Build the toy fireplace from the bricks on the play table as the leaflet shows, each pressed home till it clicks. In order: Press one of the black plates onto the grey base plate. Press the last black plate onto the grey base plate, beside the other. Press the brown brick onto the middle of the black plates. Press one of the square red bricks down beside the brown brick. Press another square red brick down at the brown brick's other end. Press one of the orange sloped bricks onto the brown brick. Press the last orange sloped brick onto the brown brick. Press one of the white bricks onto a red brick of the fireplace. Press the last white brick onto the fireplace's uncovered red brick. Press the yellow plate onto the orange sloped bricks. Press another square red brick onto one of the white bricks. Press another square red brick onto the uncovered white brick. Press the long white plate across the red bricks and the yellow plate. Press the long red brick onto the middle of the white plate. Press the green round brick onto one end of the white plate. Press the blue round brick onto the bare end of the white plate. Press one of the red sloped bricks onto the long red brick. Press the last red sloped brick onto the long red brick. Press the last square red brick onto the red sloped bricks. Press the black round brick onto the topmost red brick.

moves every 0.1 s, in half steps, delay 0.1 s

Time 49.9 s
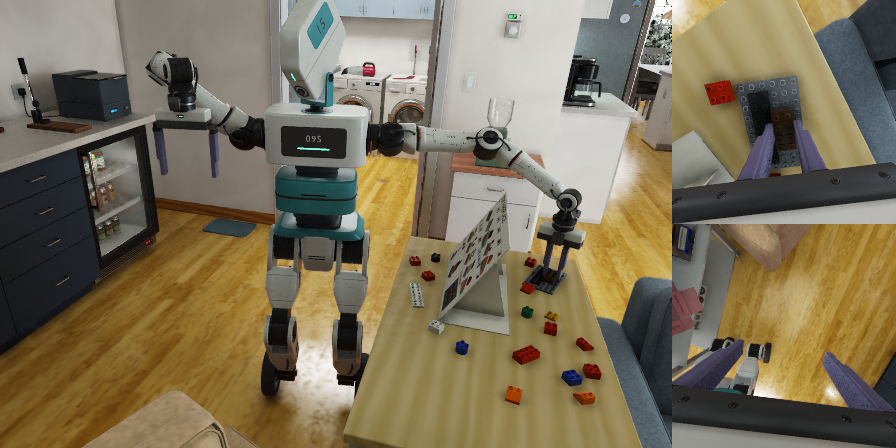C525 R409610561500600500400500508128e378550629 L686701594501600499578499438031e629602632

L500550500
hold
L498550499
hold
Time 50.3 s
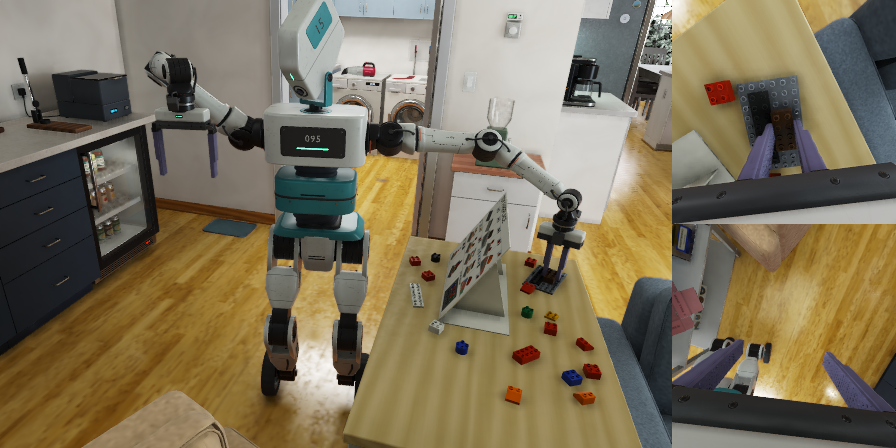C525 R408610561501600500400501508128e378550629 L686701594500600499578500438031e629603631

hold
L498550499504502498500
hold
L498550499504502498500
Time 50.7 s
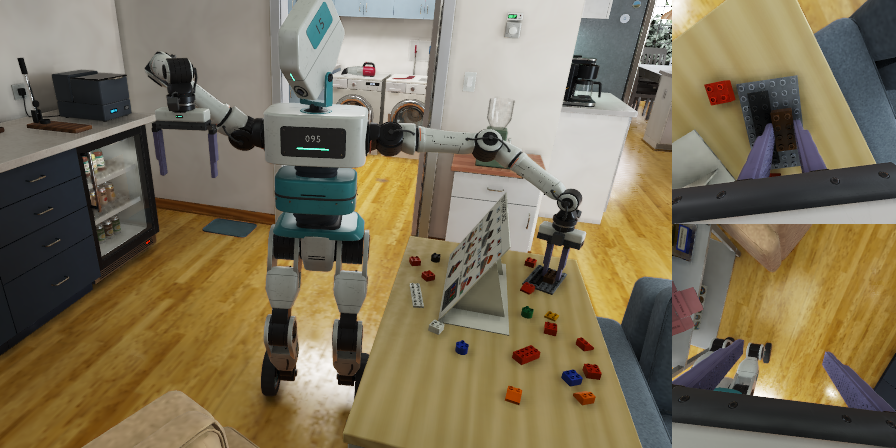C525 R408610561501600500400501508128e378550629 L686701594500600500578500438030e629603631

hold
L497552501500500500500
L499550502499500502500
L498550499496502502500
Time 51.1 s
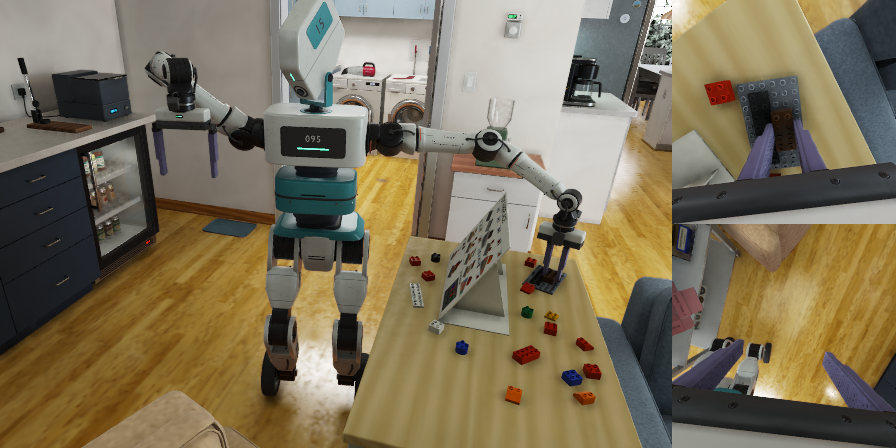C525 R408610561501600500400501508128e378550629 L686701594500600500578500438030e629603631

L498550499
L498550499501502498500
L498550499502502497500
hold
